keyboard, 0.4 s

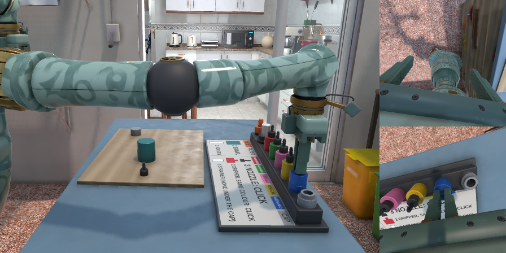R 239 283 640, 0 100 1, 0 1 -100, 8. L -566 153 1059, 0 100 0, 95 0 -32, 110. Base. Camera 384, 0 30 96, 100 -1 0

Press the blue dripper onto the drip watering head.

R> a1 f17 x8
